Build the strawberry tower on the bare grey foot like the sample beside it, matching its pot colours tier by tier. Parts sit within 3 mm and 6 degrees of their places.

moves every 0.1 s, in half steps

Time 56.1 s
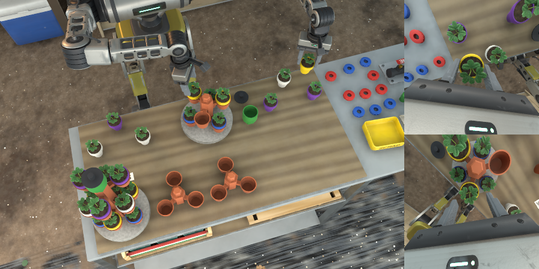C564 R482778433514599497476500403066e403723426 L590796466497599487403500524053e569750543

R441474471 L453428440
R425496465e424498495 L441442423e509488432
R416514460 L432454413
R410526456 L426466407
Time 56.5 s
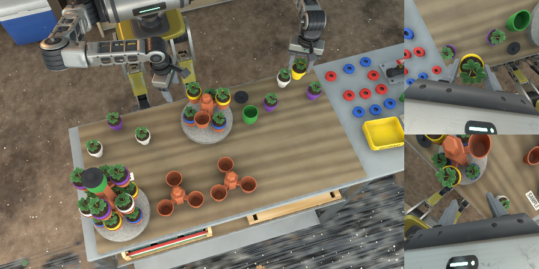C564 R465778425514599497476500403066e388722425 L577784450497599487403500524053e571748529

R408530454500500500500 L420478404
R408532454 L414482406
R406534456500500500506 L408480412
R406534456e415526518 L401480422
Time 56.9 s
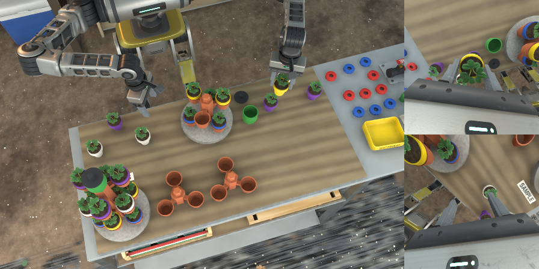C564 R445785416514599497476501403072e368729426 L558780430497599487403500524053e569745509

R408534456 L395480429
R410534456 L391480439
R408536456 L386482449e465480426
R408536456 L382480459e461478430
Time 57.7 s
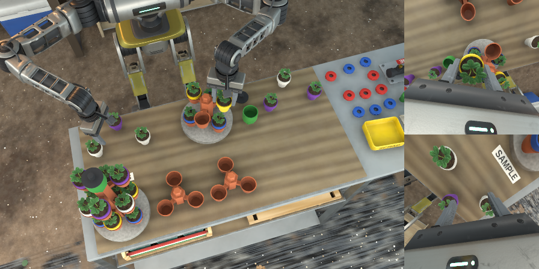C564 R406800397514599496476500403072e340741439 L508773412497599487403500524053e552737477

R431528467 L395514479
R445522474 L421530485
R457516478e487504511 L446540490
R473510485e494496508 L472536495
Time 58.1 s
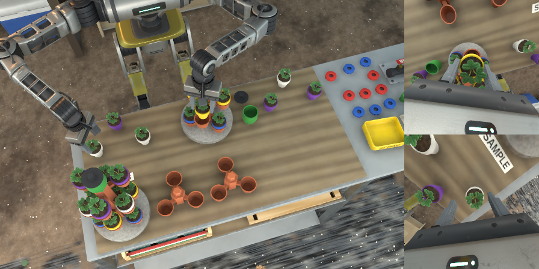C564 R395805391514599497476500403072e336744443 L492779409497599487403500524053e543737468

R482508491 L490526500
L500512500
L500502500
hold
hold
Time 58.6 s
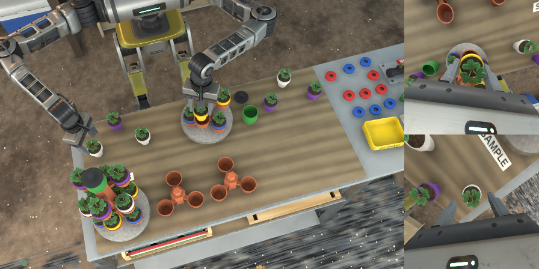C564 R394806391514599496476500403072e335744443 L492782409497599487403500524053e543740468

L502508500
L504516500
L504526498
L502534498
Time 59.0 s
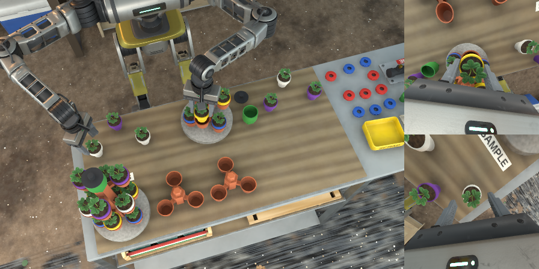C564 R394806391514599496476500403072e335744443 L492784409497599487403500524053e543741468

L500536500
L500534500
L500524500
L500516500
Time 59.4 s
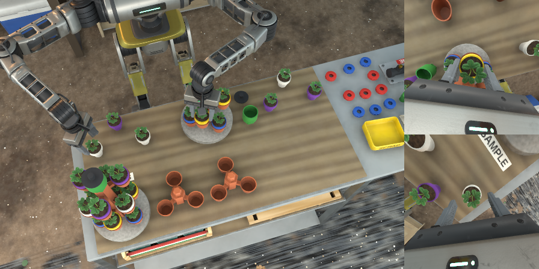C564 R394806391514599496476500403072e335744443 L492792409497599487403500524053e544744468

hold
L500502500500500500513
L500500500
hold
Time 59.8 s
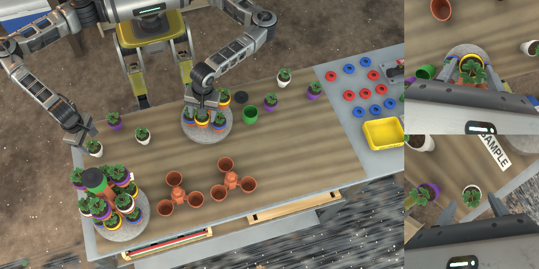C564 R394806391514599496476500403072e335744443 L492793409497599487403500524066e544745468

hold
L500498500
L500490500
L500476500
L500454500
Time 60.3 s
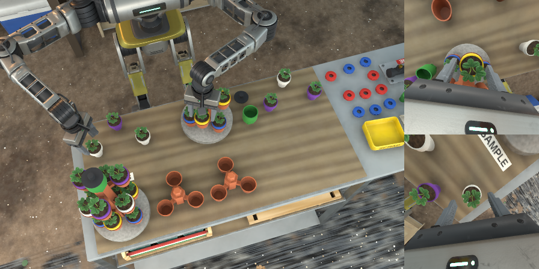C564 R394806391514599496476500403072e335744443 L492791409497599487403500524066e544744468

L502436494498500500500
L511432478494500502500
L520442459488500503500
L531470435480500505500
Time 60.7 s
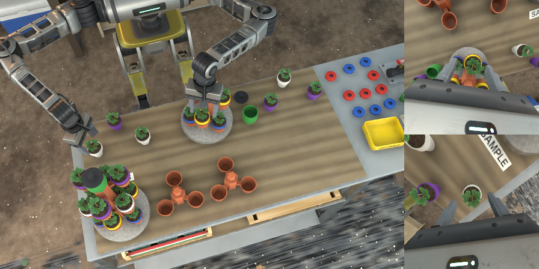C564 R394806391514599496476500403072e335744443 L494778404495598482403500524066e543739468

L540498416472500507494
L546528404464500508500
L546550400460500510500e518542507
L546564400458500510500
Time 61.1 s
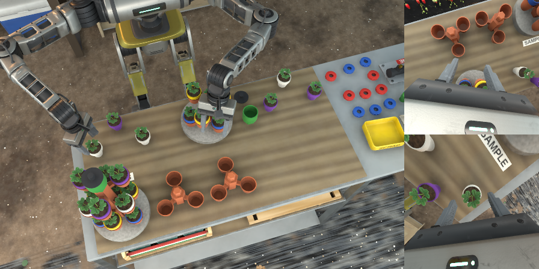C564 R394805391514599496476500403072e335744443 L503782385489591459403499524060e545744469

L546568404458500510500
L542570412460500508500
L538564420466500509500
L531554435476500505500
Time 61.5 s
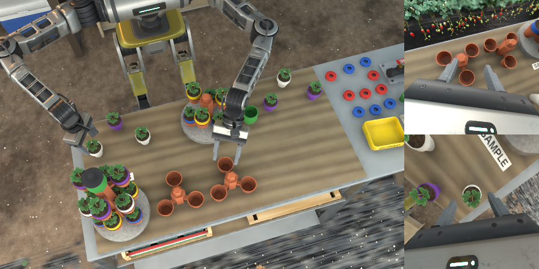C564 R394806391514599496476500403072e335744443 L512796366484575436403500524060e545756469

L524544451486500503500
L515530469
L509520482
L504510492498498500500
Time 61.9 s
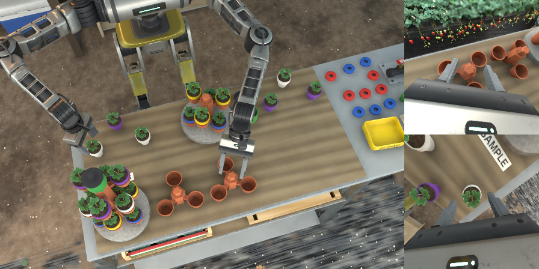C564 R394806391514599496476500403072e335744443 L516802358482571432403500525060e541761466

hold
hold
hold
L500506500500500500506
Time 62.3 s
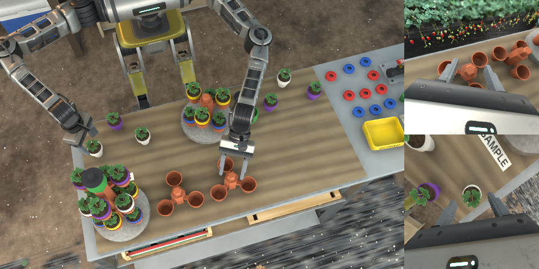C564 R394806391514599496476500403072e335744443 L516803358483571431403500524060e541762466

L500514500
L500530500500500500494
L502542500
L502546500
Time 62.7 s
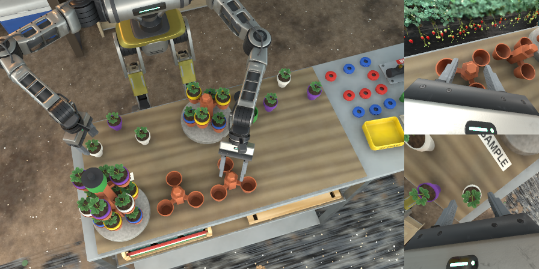C564 R394806391514599496476500403072e335744443 L517809358483571431403500524060e540764466

L500540500
L500530500
L500518500
hold
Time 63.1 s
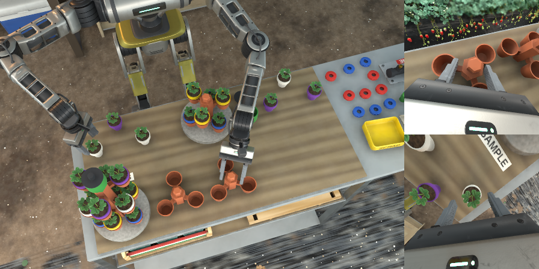C564 R394806391514599496476500403072e335744443 L517815358483571431403500524060e539768466

L500502500500502500474
hold
hold
hold
L500498500
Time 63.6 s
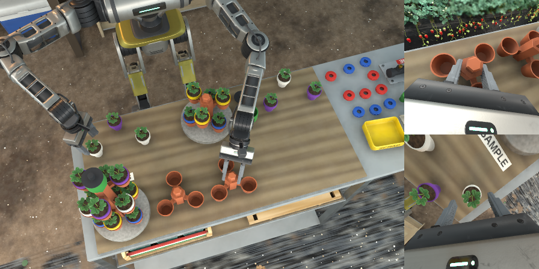C564 R394806391514599496476500403072e335744443 L517816358482571431403500525042e539768466

L500488500
L498474502500500498490
L496452510
L493432522500502500500
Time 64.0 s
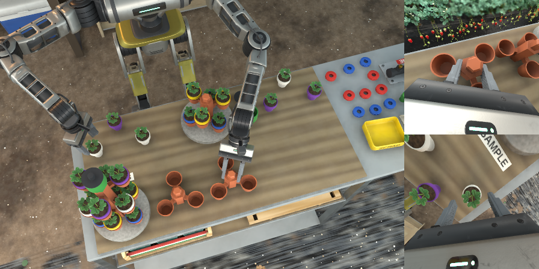C564 R394806391514599496476500403072e335744443 L516812358483571432403500525042e541765467

L488408536500510500500
L482394547500518500500
L480388555500522500500
L477390561500524502500
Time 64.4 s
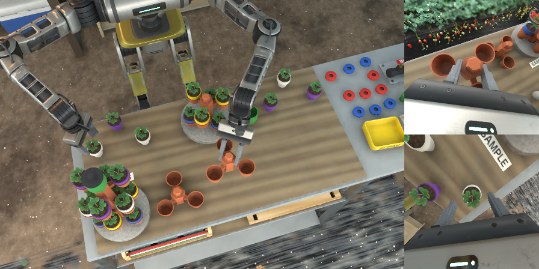C564 R394806391514599496476500403072e335744443 L513789368476571433406501535042e549756473

L473394569500526502500e535456534
L471400577502526500500e531458535
L468412587502526500500e532466543
L466426599500526500500
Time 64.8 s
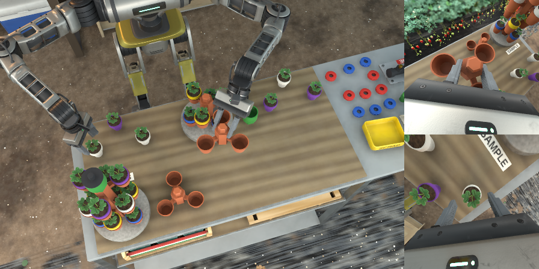C564 R394806391514599496476500403072e335743443 L507768384464571439414500551042e556748481

L461450610500526500500
L459470616500524500500
L461492614502522500500
L463504605502520502500
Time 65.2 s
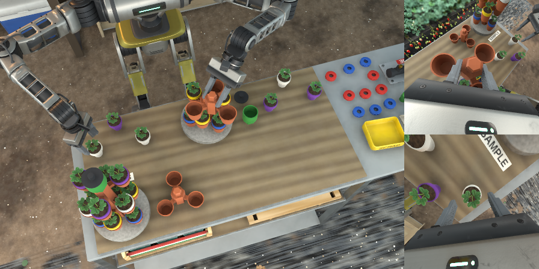C564 R394806391514599496476500403072e335743443 L499761408455571446424501565042e564747493

L470518585502514502500
L479526563
L486524537
L493520518500502500500
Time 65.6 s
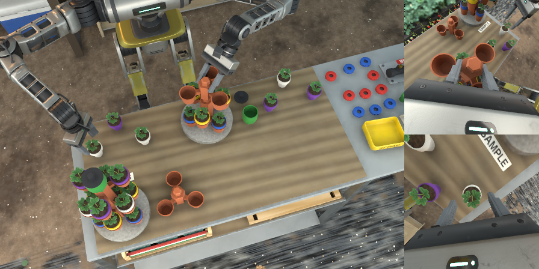C564 R394806391514599496476500403072e335743443 L494765422451571449428500569042e567749501

hold
L500504500
hold
L500500500
hold
R500504500 L502504500
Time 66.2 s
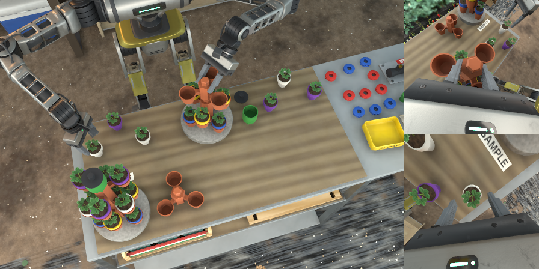C564 R394806391514599496476500403072e335743443 L494767423451571449428500570042e567750502

R500510500 L502508500500500502500
R498520500 L502512500
R498528500 L502516500
R498534500 L500518500
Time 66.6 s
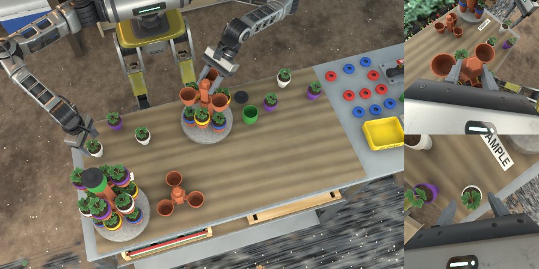C564 R394809391514599496476500403072e335745443 L495769422450570449428500570042e568751503

R500536500 L500518500
R500534502 L500518500
R500528502 L500516500
R498520500 L500512500
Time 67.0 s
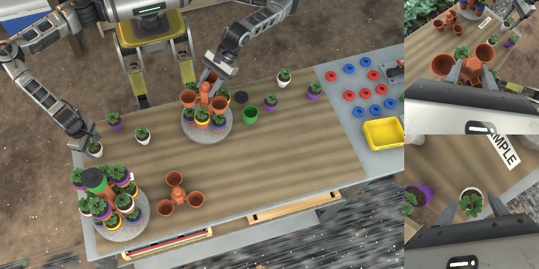C564 R394816391513599496476500403072e336747442 L495773422450571449428500570042e568752503

R500510500 L500508500
R500504500
hold
L500502500
R500500500
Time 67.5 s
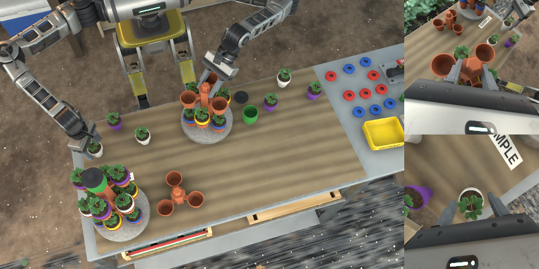C564 R393818391514599496476500403072e336747442 L495774422450570449428500570042e568753503

R500500500502500500477 L500502500500500500512
hold
hold
hold
R500498500 L500498500
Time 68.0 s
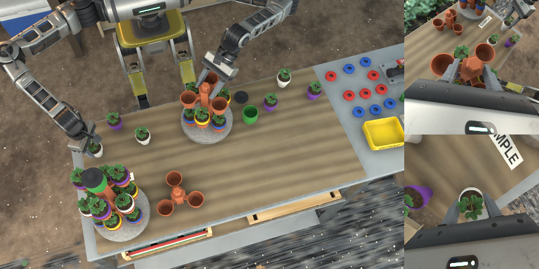C564 R393818391514599497476500403053e336747442 L495775422450570449428500570054e568753503

R500490500500500500495 L500488500e502488500
R504476502 L502474502
R518456507 L504452504
R536440512 L512434507500498498500
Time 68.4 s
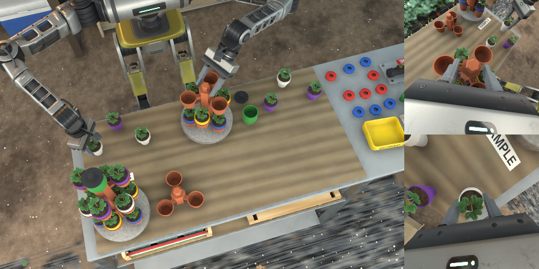C564 R395813392514599497476501403052e336746442 L495769423450570449428500570054e568750503

R557426518 L531438517502498496500
R575416523 L553454528504496496500
R585412528 L572488537506494494500
R587414530 L584518544508492490500
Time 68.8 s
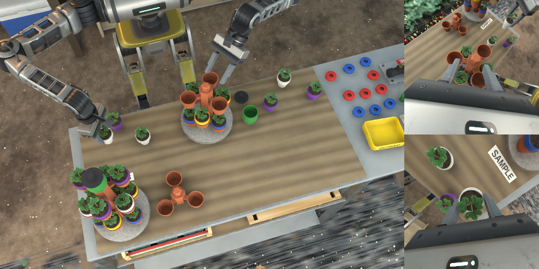C564 R407798395513599497476500403052e342740438 L503759427454573449426500568054e569747510

R589418530e557452468 L594544550513492489500
R593422530e563448471 L600560556515490489518
R599428530 L604570557517488489500
R603434532 L604570557517488487500
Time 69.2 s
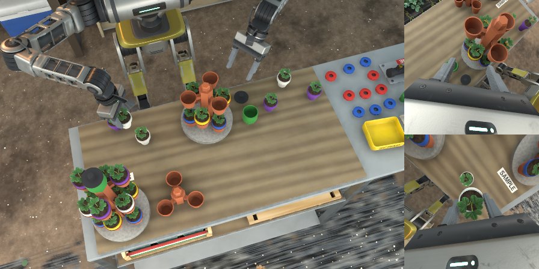C564 R427781402513599497476500403052e355730431 L523769438463580453422500562072e571749529

R607444535 L602572554517488487500
R611452537 L602574556517488489500
R615460537 L602574556517488489500
R615468537e602466494 L600574554519488489500
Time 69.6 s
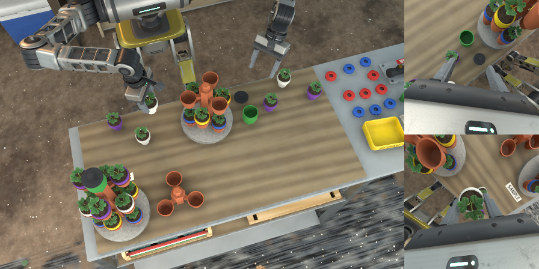C564 R450769409513599497476500403052e376722427 L545785450474588461417500555072e569750544

R609478535 L594570552516490491500
R601486532 L588566548512492493500
R585492528 L572556541508494494500
R567496521 L557544530504496496500
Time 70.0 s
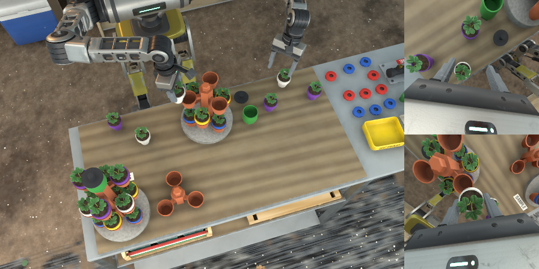C564 R472765417513599497476500403052e396718427 L565800461482593469413500550072e566748550

R543498514 L537528520
R526500509 L522516511
R512500505 L510508506
hold
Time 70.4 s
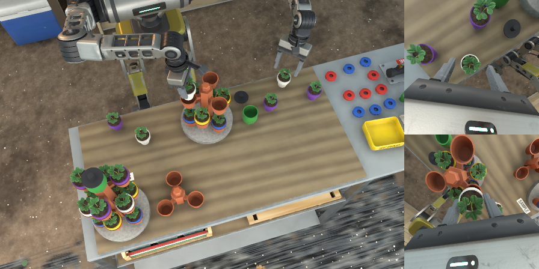C564 R481765420513599497476500403052e402718428 L572805465483594470413500549072e566748552

hold
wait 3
L498498498
hold
hold
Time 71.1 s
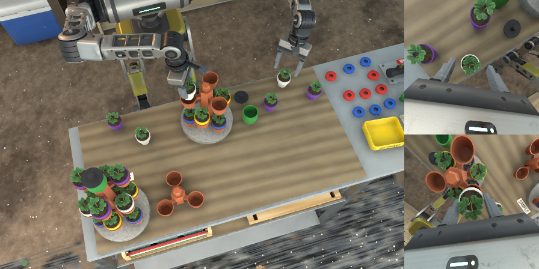C564 R481765420514599497476500403052e402718428 L572805465483594470413500549072e566748552

hold
R498506500
R498516500
R498528498
R500534500
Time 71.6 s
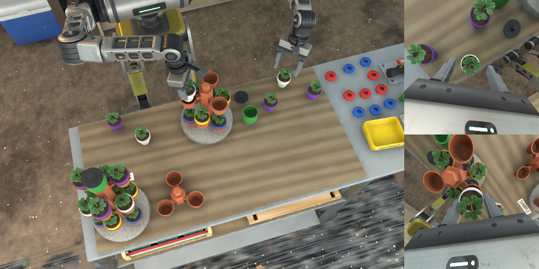C564 R481767420514599497476500403052e402719428 L572805465483594470413500549072e566748552

R500536500
R500534500
R500524500
R500516500
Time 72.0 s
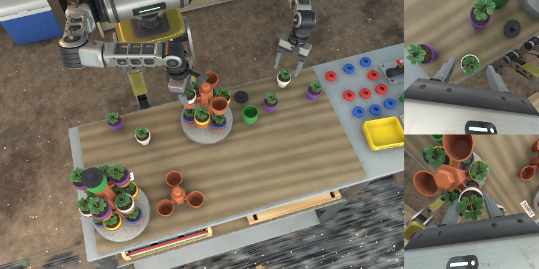C564 R481775420513599497476500403052e402722426 L572805465483594470413500549072e566748552

R500508500
R500502500500502500513
hold
R500500500500500500500
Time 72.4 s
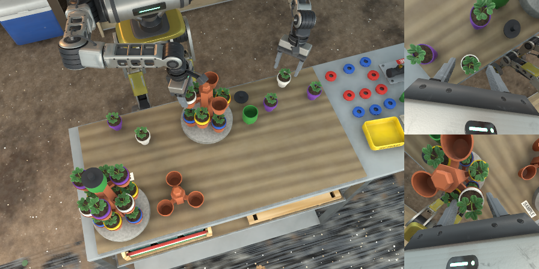C564 R481776420514599497475500403065e401722426 L572805465483594470413500549072e566748552

hold
R500498500
R500490500
R500478500
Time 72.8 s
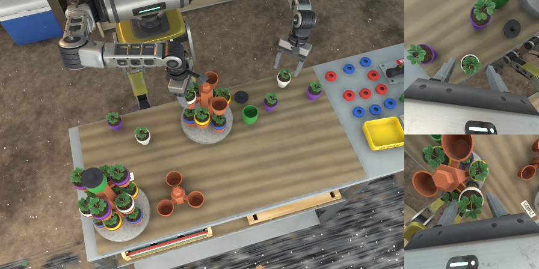C564 R481774419514599497475500403065e401722426 L572805465483594470413500549072e566748552

R500464502
R496456504
R484468507
R469490513e466486503
